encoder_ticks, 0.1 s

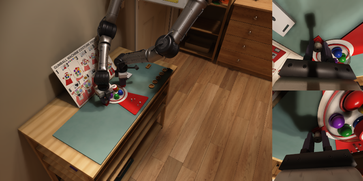R joints 28 10 -48 55 28 -71 142, 494 -133 49, 0 0 -100, -94 34 0, 25. L joints 41 -10 -111 60 49 -62 -141, 300 -132 48, 0 0 -100, 76 65 0, 24. Torso joints 698. Base. Camera 1185 494 999, -62 -37 -69, -51 86 0
2364,2163,1508,2678,2370,1244,3660,25,2518,1940,788,2725,2604,1348,448,24,698,0,0,2048

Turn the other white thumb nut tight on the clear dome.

2361,2156,1525,2674,2358,1241,3718,40,2530,1936,768,2729,2620,1356,386,39,698,0,0,2048
